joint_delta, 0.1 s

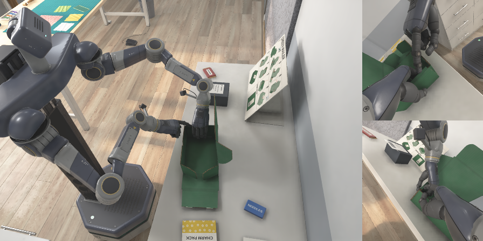R joints 13 64 -91 100 20 -71 69, 471 90 58, 19 11 -98, 89 40 22, 0, tips 33 78 95, 32 124 114, 5 40 64, -10 38 59, -22 38 55. L joints 30 87 -109 52 -44 66 94, 566 152 25, 0 4 -100, 7 100 4, 12, tips 15 -44 123, 20 -73 125, 4 -69 125, -12 -67 121, -28 -86 110. Torso joints 517. Base. Camera 726 -608 973, -20 64 -74, 97 21 -8

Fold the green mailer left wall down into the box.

R484506506469545488480500t500501500i495475511m500500500r500500501l500499500 L498499501494501503498504t499505500i500500500m500500499r500500500l500500500 B500500500
